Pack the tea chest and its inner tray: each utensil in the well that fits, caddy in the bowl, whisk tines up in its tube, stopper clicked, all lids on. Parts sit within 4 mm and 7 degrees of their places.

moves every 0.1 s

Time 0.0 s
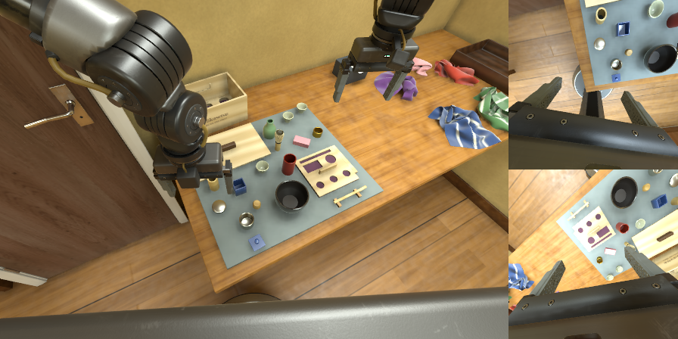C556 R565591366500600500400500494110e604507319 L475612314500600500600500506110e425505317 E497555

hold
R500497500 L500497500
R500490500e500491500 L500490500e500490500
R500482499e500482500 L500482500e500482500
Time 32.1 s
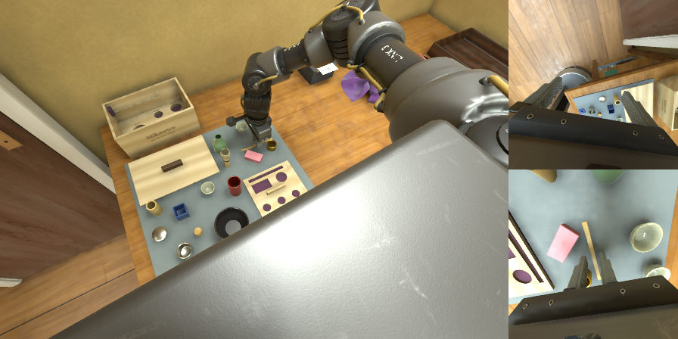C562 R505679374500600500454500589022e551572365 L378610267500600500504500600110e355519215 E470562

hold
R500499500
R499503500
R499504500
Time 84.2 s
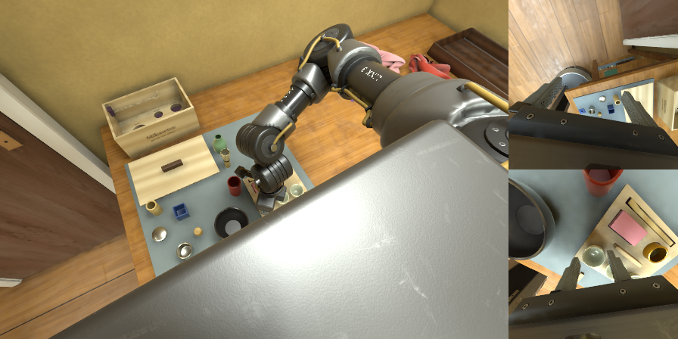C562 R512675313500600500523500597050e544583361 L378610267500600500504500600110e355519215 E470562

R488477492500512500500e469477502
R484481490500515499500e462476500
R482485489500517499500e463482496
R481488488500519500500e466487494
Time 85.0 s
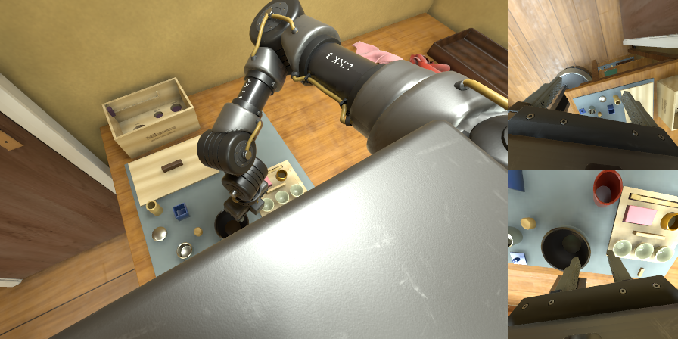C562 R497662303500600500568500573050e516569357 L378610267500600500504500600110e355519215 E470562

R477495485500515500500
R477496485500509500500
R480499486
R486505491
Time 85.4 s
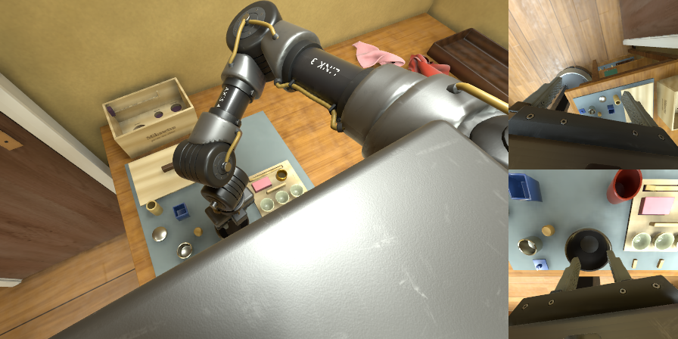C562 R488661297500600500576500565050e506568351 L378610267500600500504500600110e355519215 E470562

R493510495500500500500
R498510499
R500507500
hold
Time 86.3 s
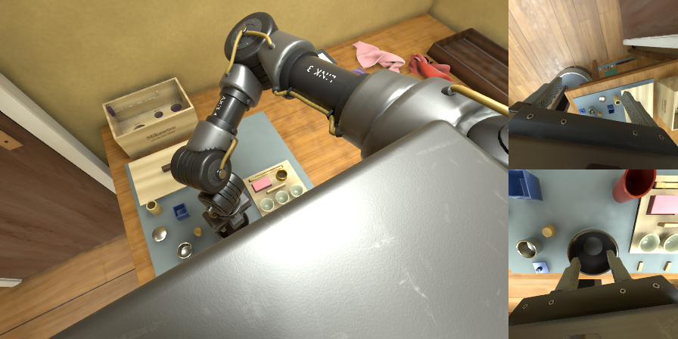C562 R487665297500600500576500565050e505572349 L378610267500600500504500600110e355519215 E470562

R500500500500500500540
R500500500500500500540
R500500500500500500537
hold
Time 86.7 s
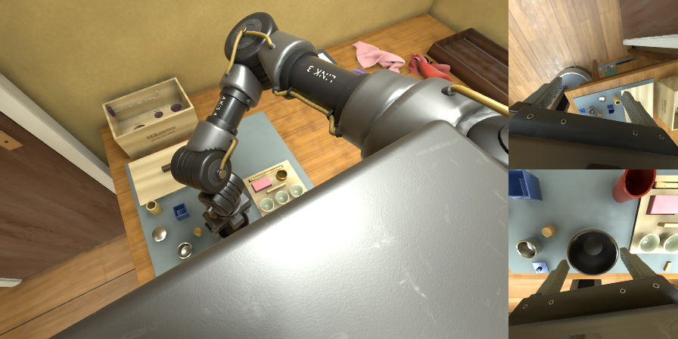C562 R487665297500600500576500565102e505572349 L378610267500600500504500600110e355519215 E470562

hold
hold
hold
R500504499
R500510498
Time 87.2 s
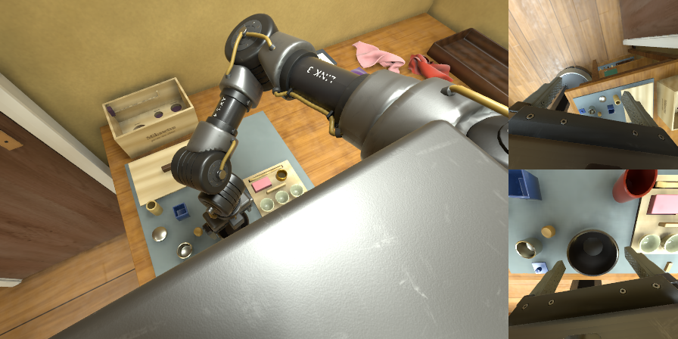C562 R487666297500600500576500565110e505573349 L378610267500600500504500600110e355519215 E470562

R500515498
R500517499
R500513500
R500509500
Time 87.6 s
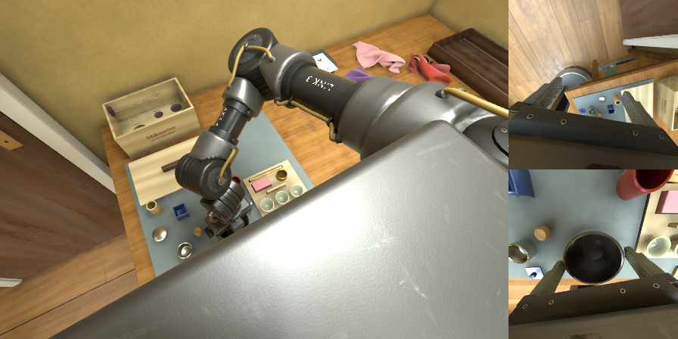C562 R487672296500600500576500565110e506578348 L378610267500600500504500600110e355519215 E470562

hold
hold
R500500501
hold
hold
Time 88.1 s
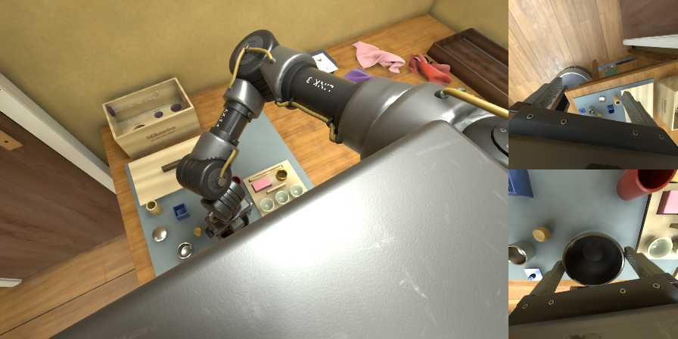C562 R487673296500600500576500565110e507579348 L378610267500600500504500600110e355519215 E470562

R500500500500500500483
hold
hold
hold
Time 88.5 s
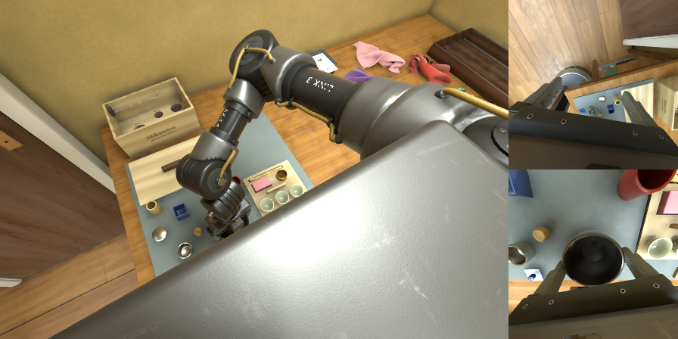C562 R487673296500600500576500565100e507579348 L378610267500600500504500600110e355519215 E470562

R501497500
R502491500
R506485502500503500490
R512483504500509500500
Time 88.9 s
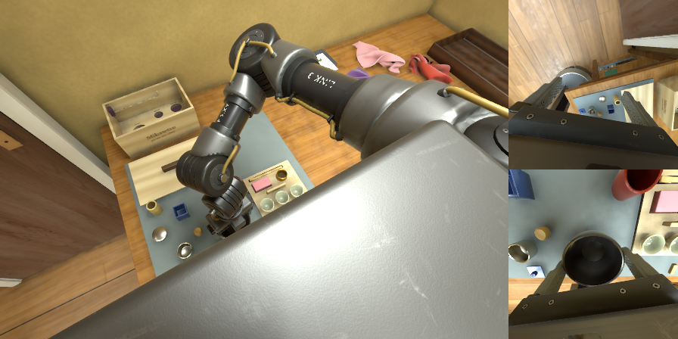C562 R489669297500600500578500562100e507576349 L378610267500600500504500600110e355519215 E470562

R518485506500515500500e510488511
R520486508500517500500e512488511
R521486509500518500500e514489511
R521486508500518500500e514488511
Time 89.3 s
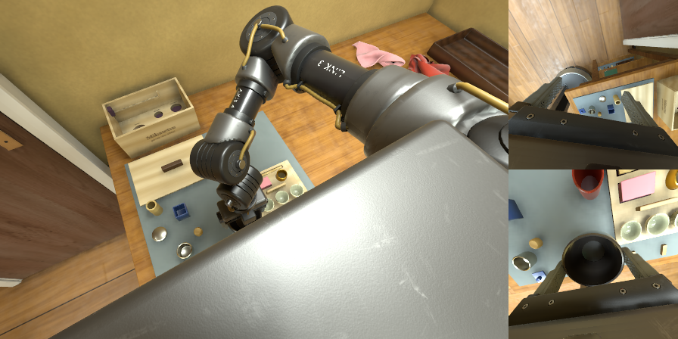C562 R497663300499600500591500541100e512572353 L378610267500600500504500600110e355519215 E470562

R523485508500515500500e515487511
R525484509500508499500e517486512
R525484510500503499500e518485512
R520487508e514485510
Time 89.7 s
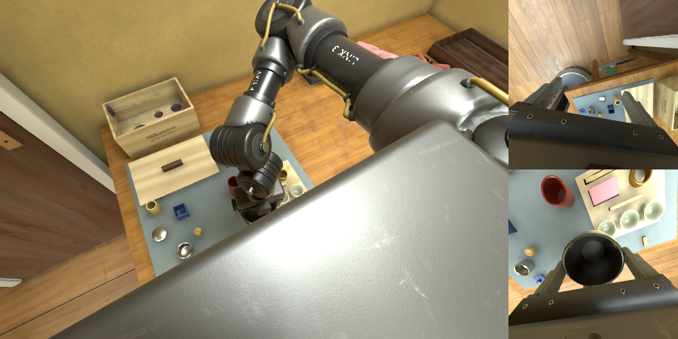C562 R507656304500600500595500531100e519566358 L378610267500600500504500600110e355519215 E470562

R513492505e507487506
Re501493502
hold
hold
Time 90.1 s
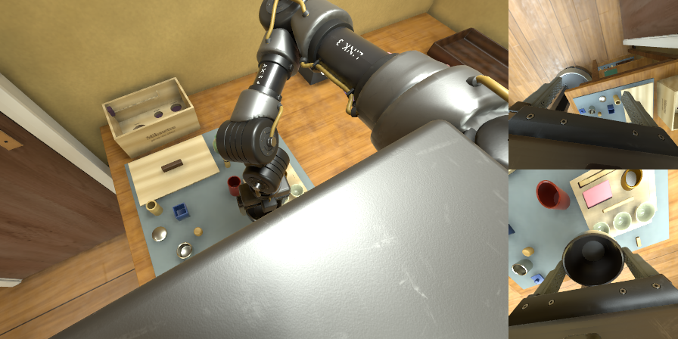C562 R509655305500600500595500531100e520563360 L378610267500600500504500600110e355519215 E470562

hold
hold
B500500504
B500500512
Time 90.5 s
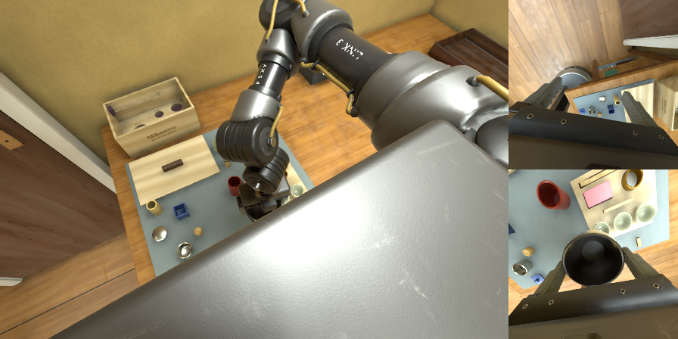C562 R508655305500600500595500531100e520563360 L378610267500600500504500600110e355519215 E470562

B500500523
L499500498 B500500533
B500500542
L499500498 B500500550
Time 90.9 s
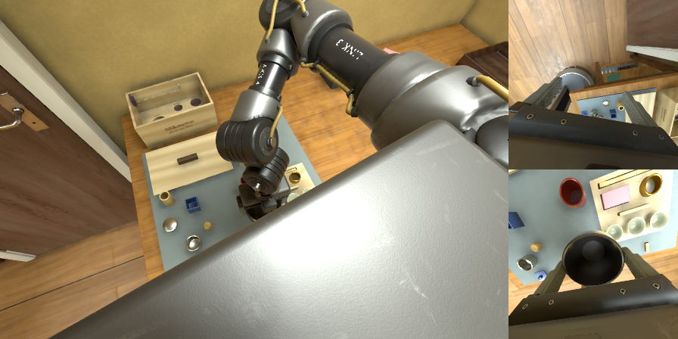C562 R509655305500600500595500531100e523563359 L378610267500600500504500600110e355519217 E470562

B500500559
L500500499 B500500565
R499499500 B500500571
B500500574
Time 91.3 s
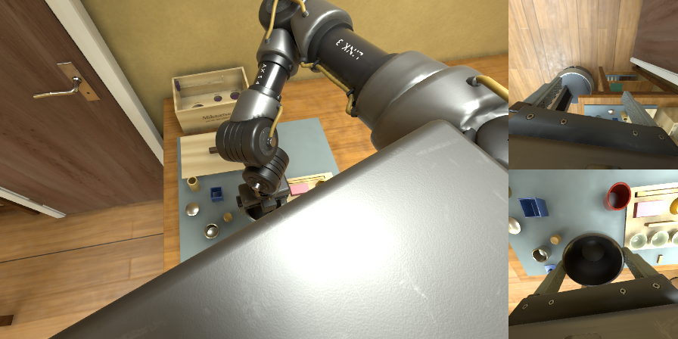C562 R508655305500600500595500531100e524563359 L378610267500600500504500600110e355519218 E470562

B500500577
B500500579
L501499499 B500500580
B500500578
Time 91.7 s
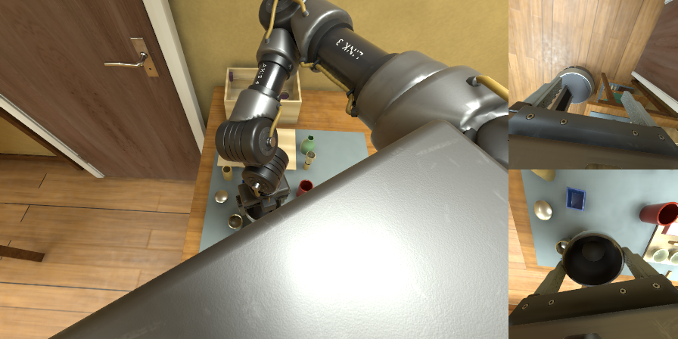C562 R508655305500600500595500531100e524563359 L378610266500600500504500600110e355519219 E470562

B500500576
B500500572
B500500566
B500500559
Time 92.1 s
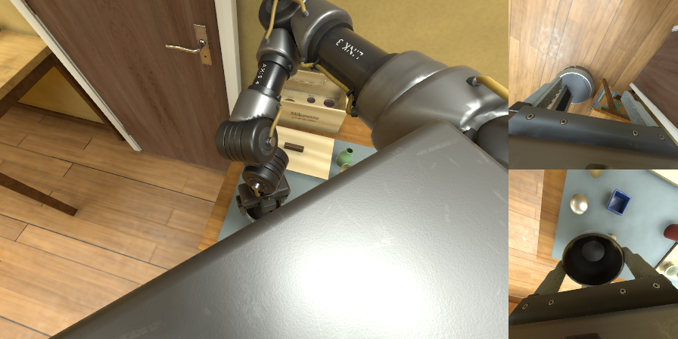C562 R508655305500600500595500531100e524563360 L378610266500600500504500600110e355519218 E470562

L501500501 B500500552
B500500544
R501499500 B500500535
B500500526
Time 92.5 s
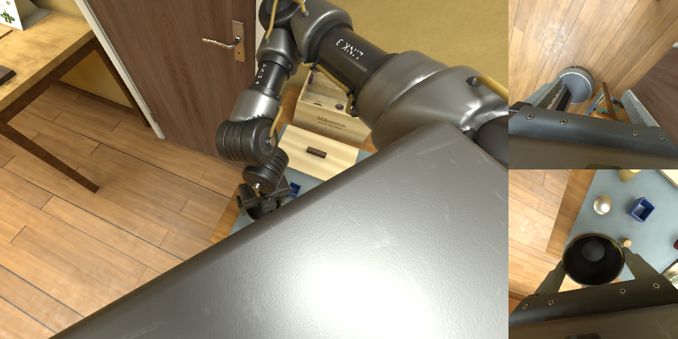C562 R508655305500600500595500531100e522563360 L378610267500600500504500600110e355519216 E470562

L501499501 B500500516
R502500500 L501499502
hold
L501500501
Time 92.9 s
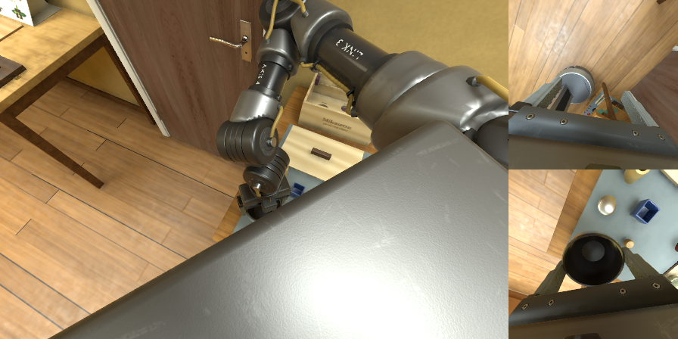C562 R509655305500600500595500531100e520563360 L378610267500600500504500600110e355519215 E470562

hold
hold
R500498500
R503495504500501500500
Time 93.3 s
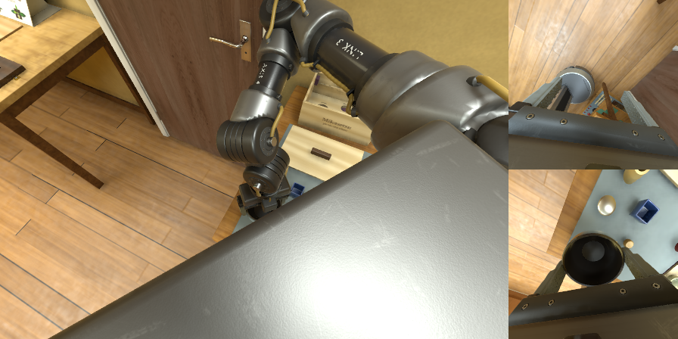C562 R509655305500600500595500531100e520563360 L378610267500600500504500600110e355519215 E470562

R506491511500502500500
R512491522500507500500
R517492531500512500500
R520493535500517500500
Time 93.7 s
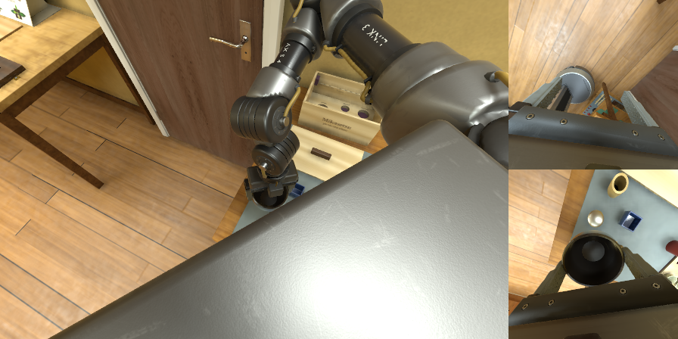C562 R514652315500600500598500519100e533558365 L378610267500600500504500600110e355519215 E470562

R520493535500519500500
R519493535500520500500
R518493534501519500500
R518494533501519500500
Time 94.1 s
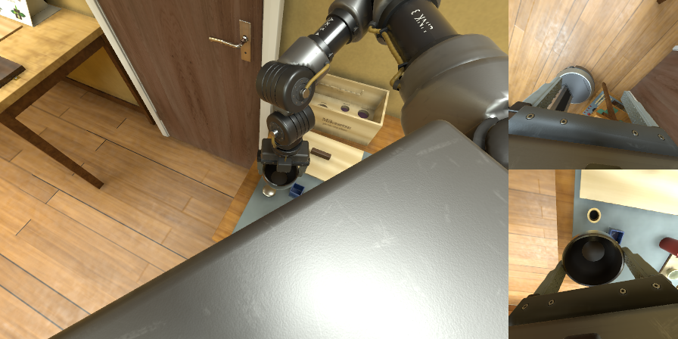C562 R522649330500600500600500490100e557552368 L378610267500600500504500600110e355519215 E470562

R518494534500520500500e546487498
R518493534500520500500e543488495
R519493534500519500500e541489493
R519494534501519500500e538491492
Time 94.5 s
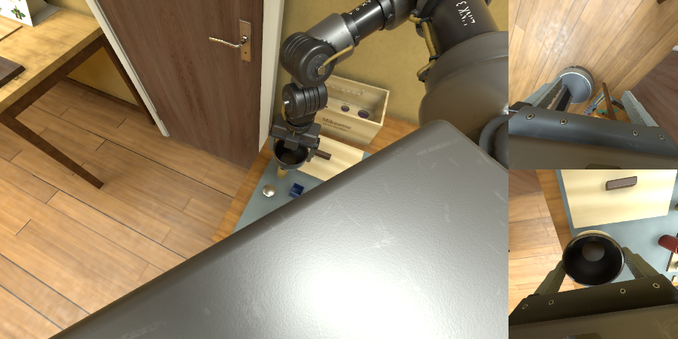C562 R529647344500600500593500463100e576548366 L378610267500600500504500600110e355519215 E470562

R519494534501519500500e534493491
R519494534500520500500e529492491
R518493534500520500500e526495491
R518493534501519500500e521494492
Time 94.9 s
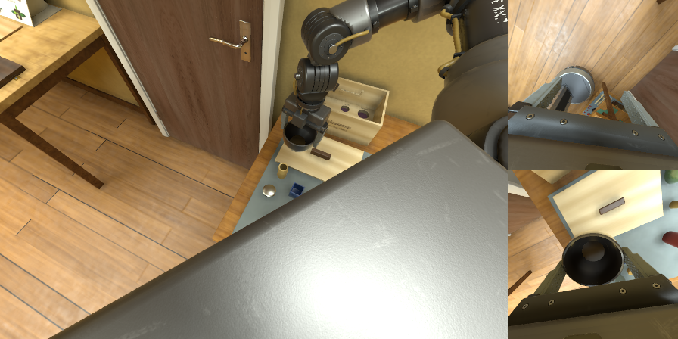C562 R536645357500600500580500441100e588545363 L378610267500600500504500600110e355519215 E470562

R519494534501519500500e519496492
R519493535500520500500
R519494534500520500500
R518493534500519500500
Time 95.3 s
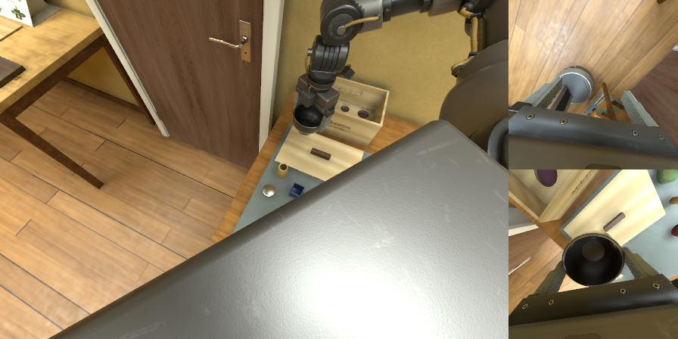C562 R545642373500600500558500418100e596544359 L378610267500600500504500600110e355519215 E470562

R519493534501519500500
R520494538501519500500
R523495542500517499500
R525497547500510499500
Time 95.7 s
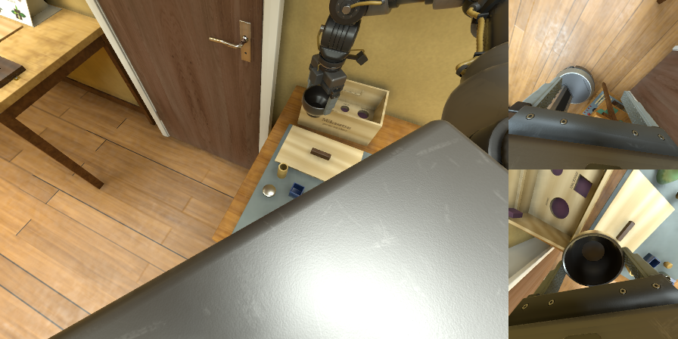C562 R554640389500600499536499407100e598544358 L378610267500600500504500600110e355519215 E470562

R527500550501504500500e491499504
R527507549
R525515547
R521528538e475525511
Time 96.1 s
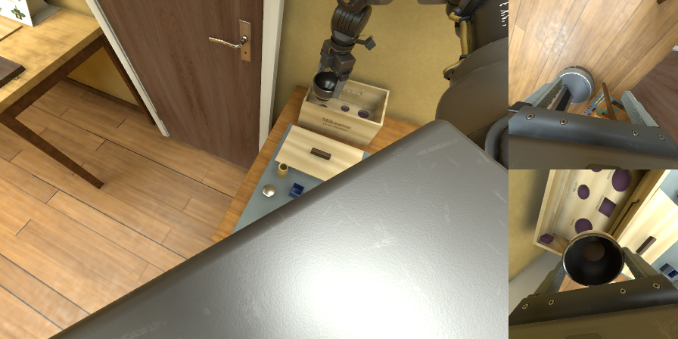C562 R564644410500600500534500406100e593546361 L378610267500600500504500600110e355519215 E470562

R515537529e474531510 Le500500500
R510541517
R505537508
R501527503
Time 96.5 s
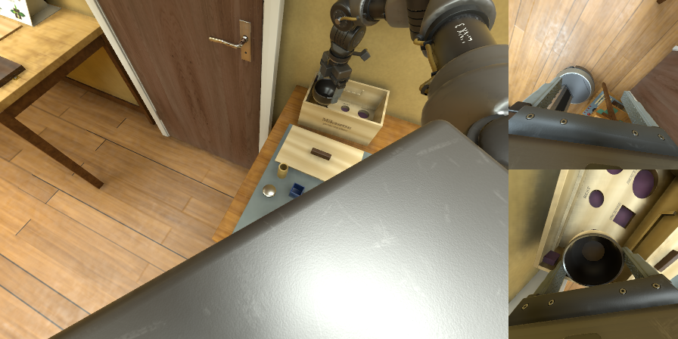C562 R568660416500600500534500406100e584558363 L378610267500600500504500600110e355519214 E470562

R500522499
R499516499
R499511499
R499507500
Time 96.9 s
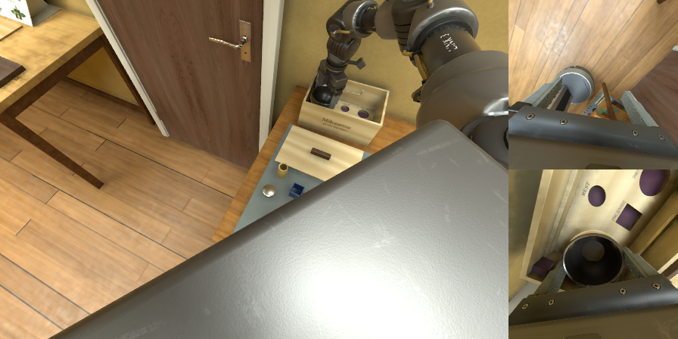C562 R568666416500600500534500406100e581563364 L378610267500600500504500600110e355519215 E470562

R500504500
R500503499
hold
R500500500
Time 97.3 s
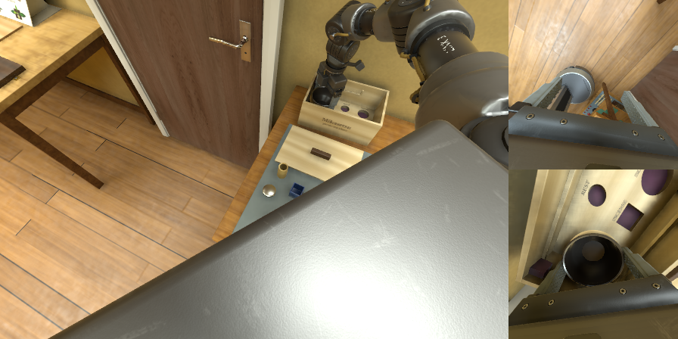C562 R568668416500600500534500406100e580565364 L378610267500600500504500600110e355519215 E470562

hold
hold
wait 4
R503500499
R505501498
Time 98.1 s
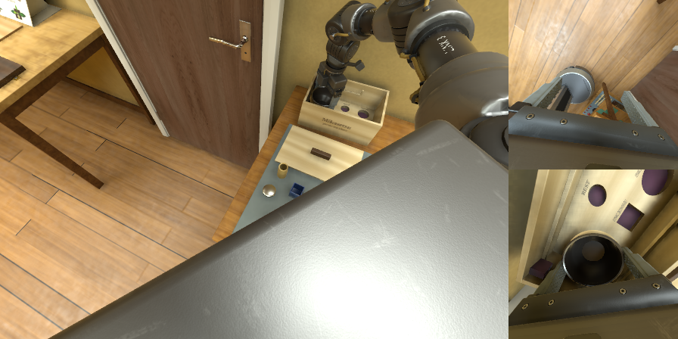C562 R568668416500600500534500406100e580565364 L378610267500600500504500600110e355519215 E470562

R505502498
R503501499
hold
hold
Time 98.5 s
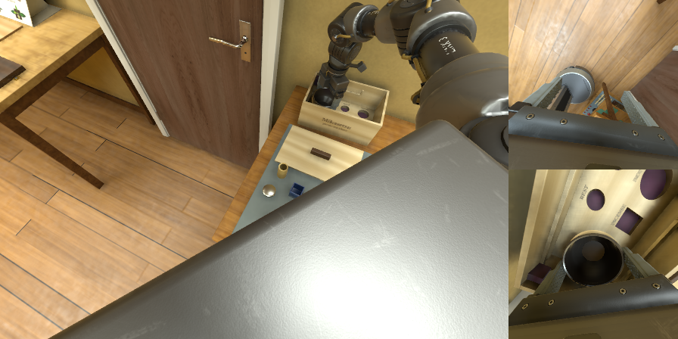C562 R570669416500600500534500406100e581565364 L378610267500600500504500600110e355519215 E470562

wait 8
R500499500
hold
R499500500
R499502500
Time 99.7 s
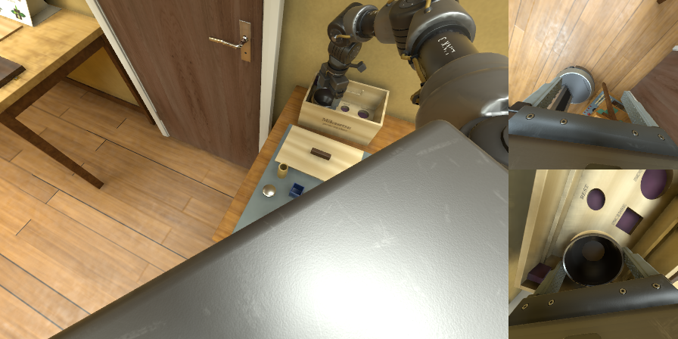C562 R569669416500600500534500406100e581565364 L378610267500600500504500600110e355519215 E470562

R500504500
R501505500
R500506500
R500506499
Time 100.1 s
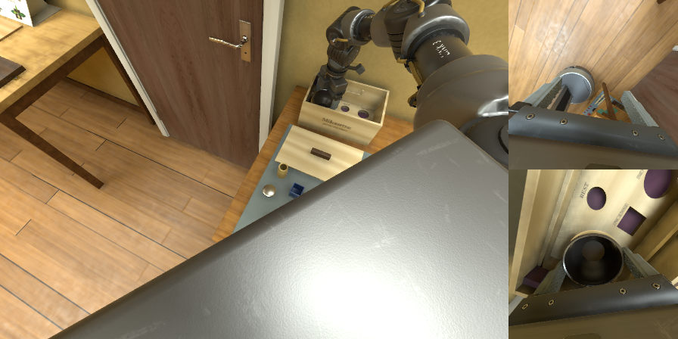C562 R569671416500600500534500406100e579567364 L378610267500600500504500600110e355519215 E470562

R500505499
R500504500
R500503500
hold
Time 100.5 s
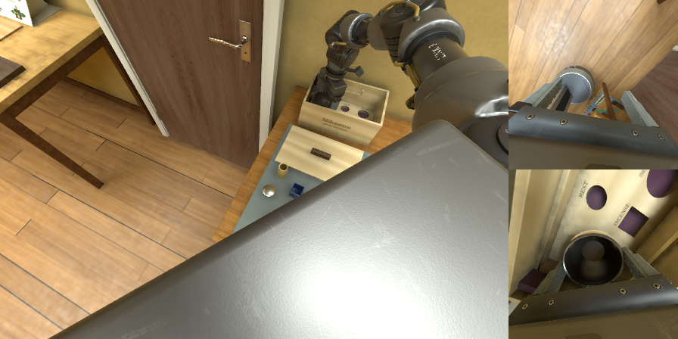C562 R569673416500600500534500406100e578569363 L378610267500600500504500600110e355519215 E470562

hold
R500500500500500500510
R500500500500500500506
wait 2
R500499500
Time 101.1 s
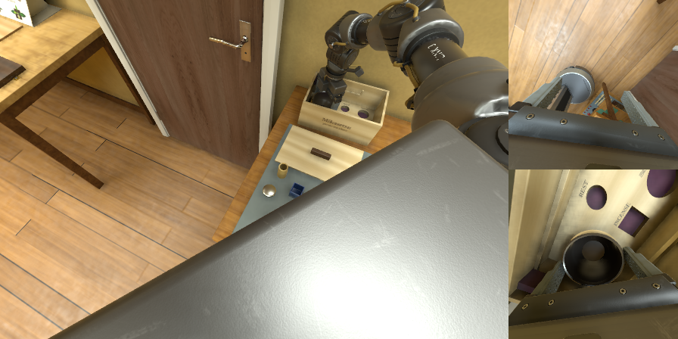C562 R569673416500600500534500406106e578569364 L378610267500600500504500600110e355519215 E470562

R500491500
R500481500
R499468499
R498458496
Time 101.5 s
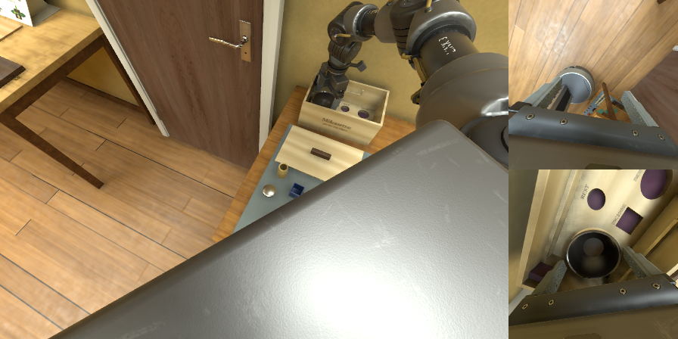C562 R569668416500600500534500406106e582564364 L378610267500600500504500600110e355519215 E470562

R494457490
R490464482499501500500
R482476470499502500500e522479492
R475487460499503500500e519484494
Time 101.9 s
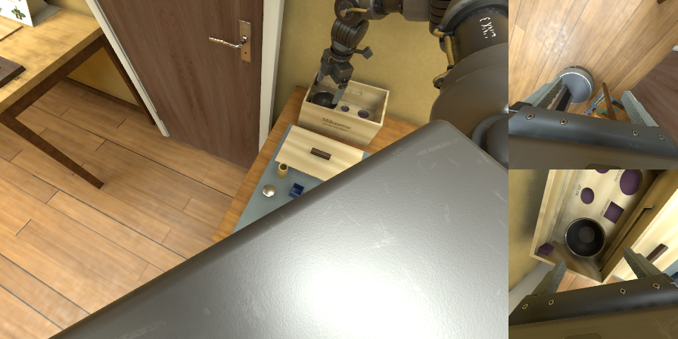C562 R565651409500600501533500406106e592553361 L378610267500600500504500600110e355519215 E470562

R471495453499504500500e516493494
R469498451499505500500
R468501450500505500500
R468504450500505500500
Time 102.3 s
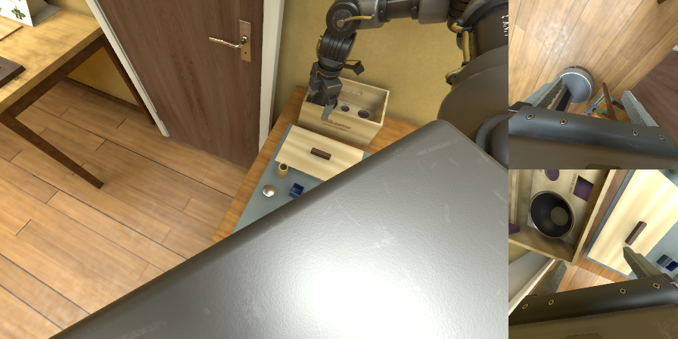C562 R553650389501600501527501404106e597551359 L378610267500600500504500600110e355519215 E470562

R469507450499505500500
R469510450499505500500e486507506
R469511451499505501500e480507508
R469512451499505501500
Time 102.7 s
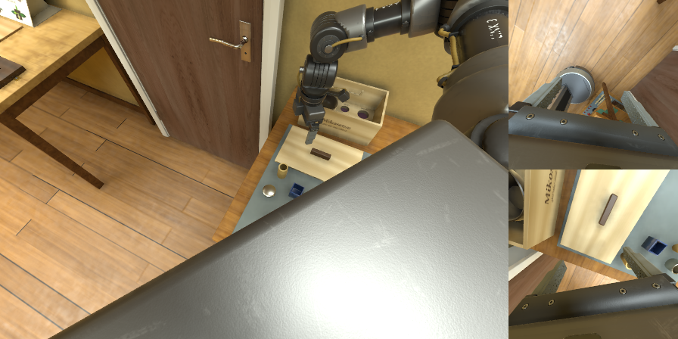C562 R540654368500600501520501402106e592554361 L378610267500600500504500600110e355519215 E470562

R471512454499505500500
R473512456499504500500
R477512463
R481512469500501500500
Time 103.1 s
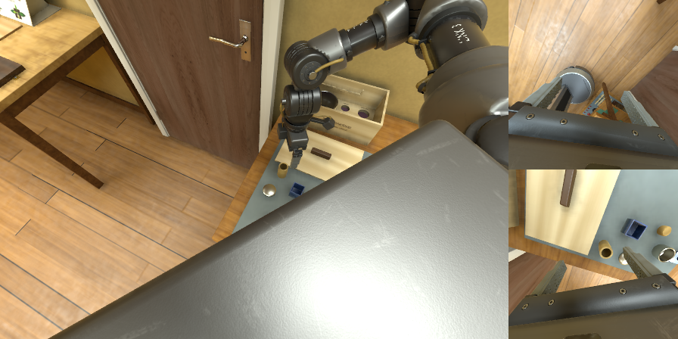C562 R530657352501600500514500401106e580559365 L378610267500600500504500600110e355519215 E470562

R487514479
R494518489
R498517496
R500512499
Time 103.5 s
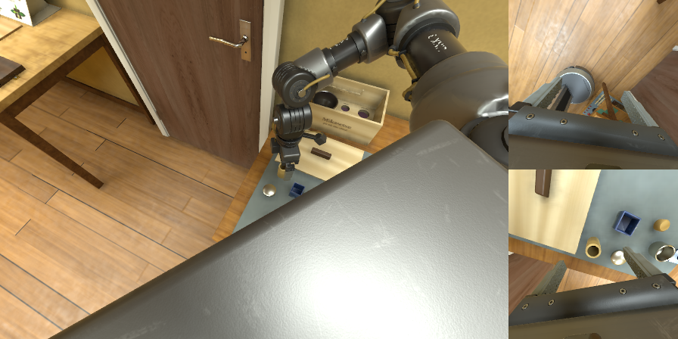C562 R526665344501600500514500401106e574565365 L378610267500600500504500600110e355519215 E470562

R500506500
hold
hold
R502505500500500500460
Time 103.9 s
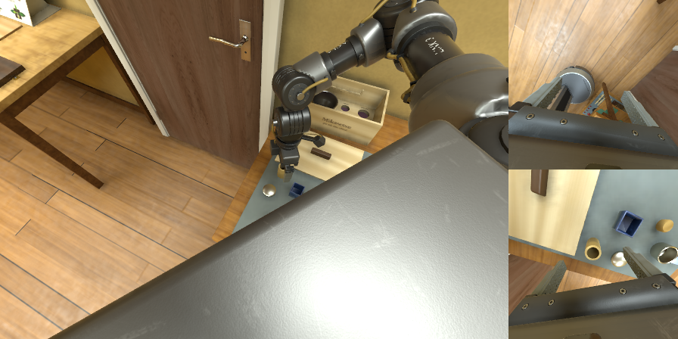C562 R525666344501600500514500401106e573567365 L378610267500600500504500600110e355519215 E470562

R504512501500500500460
R504516501500500500460
R502516501500500501460e500507498
R500512500500500501460e499506498
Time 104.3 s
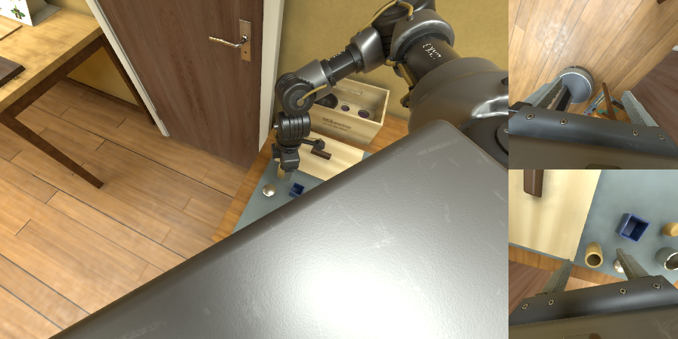C562 R526672344500600500514500401075e574570364 L378610267500600500504500600110e355519215 E470562

R499508500500500500471e499505499
R500504499e499504499
hold
hold
hold
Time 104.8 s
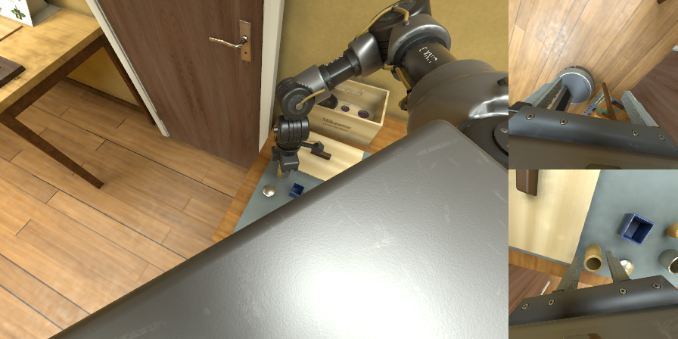C562 R527675344501600500514500401046e574572364 L378610267500600500504500600110e355519215 E470562

hold
R500500500500500500460
R500500500500500500460
R500500500500500500460
hold
R500500500500500500468
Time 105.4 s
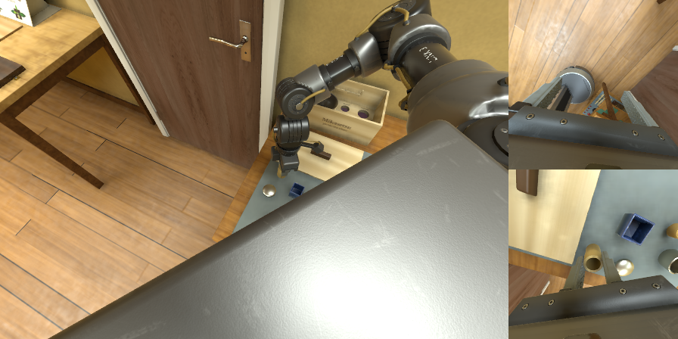C562 R527675344501600500514500401031e574572364 L378610267500600500504500600110e355519215 E470562

hold
R500494500
R501485500
R506477506500503500500
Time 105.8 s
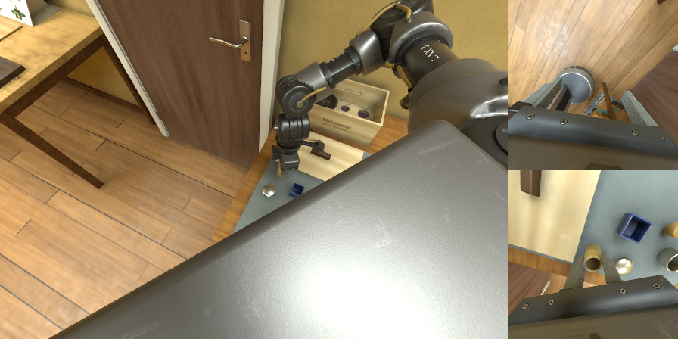C562 R527672344500600500514500401030e574570364 L378610267500600500504500600110e355519215 E470562

R515473516500507500500
R521474523500512500500
R524478526500516500500
R525482527500519500500e530480493
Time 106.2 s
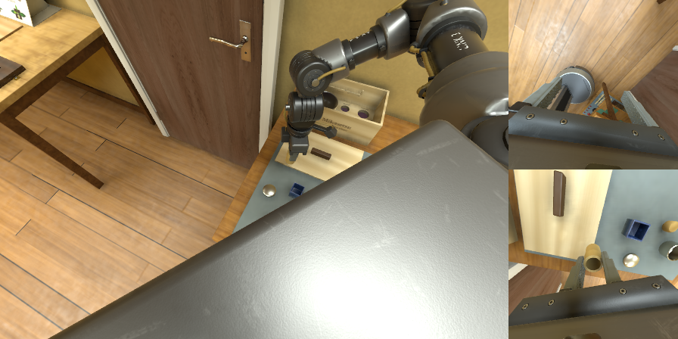C562 R534662353500600500498500400030e586562363 L378610267500600500504500600110e355519215 E470562

R526483527500520500500
R525483527500520500500
R526483527500519500500
R525483528500519500500
